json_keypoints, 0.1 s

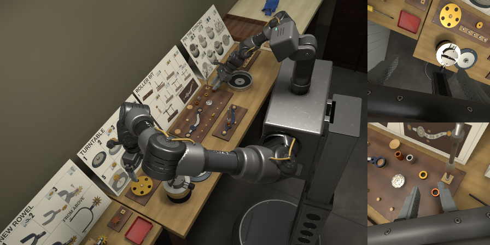R 531 -489 918, 55 34 -76, 52 -85 0, 34. L 549 315 1230, 0 0 -100, 0 -100 0, 110. Base. Camera 34 868 2261, 32 -58 -75, -93 -36 -12
{"right": {"points": [465.3, -529.6, 1010.0, 516.8, -465.7, 918.3, 545.4, -512.0, 918.2]}, "left": {"points": [549.4, 315.0, 1349.7, 549.2, 249.9, 1229.8, 549.2, 379.9, 1229.7]}, "base": [0.0, 0.0, 0.000]}

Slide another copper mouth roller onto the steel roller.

{"right": {"points": [470.4, -535.1, 1009.8, 523.6, -472.9, 917.9, 551.2, -519.9, 918.2]}, "left": {"points": [549.1, 315.3, 1349.9, 549.0, 250.3, 1229.9, 548.9, 380.3, 1229.9]}}
